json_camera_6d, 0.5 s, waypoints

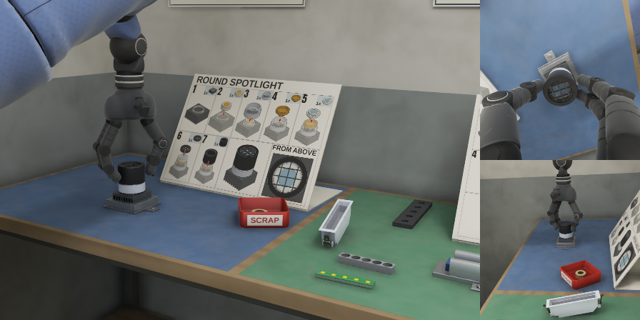R -236 19 1282, -1 97 23, -88 10 -47, 59, tips 0 -41 176, 15 41 178, -15 40 178. Base. Camera 402, 1 -97 -23
{"arm": {"position": [-0.236, 0.019, 1.282], "rotation": [0.482, 0.209, -0.851, -0.876, 0.098, -0.472], "gripper": 0.059, "thumb": [0.000, -0.041, 0.176], "index": [0.015, 0.041, 0.178], "middle": [-0.015, 0.040, 0.178]}, "base": [0.000, 0.000, 0.000]}

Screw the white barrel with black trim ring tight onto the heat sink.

{"arm": {"position": [-0.238, 0.019, 1.282], "rotation": [0.998, 0.029, -0.056, -0.062, 0.232, -0.971], "gripper": 0.060, "thumb": [0.000, -0.041, 0.176], "index": [0.015, 0.040, 0.178], "middle": [-0.015, 0.041, 0.178]}, "base": [0.000, 0.000, 0.000]}
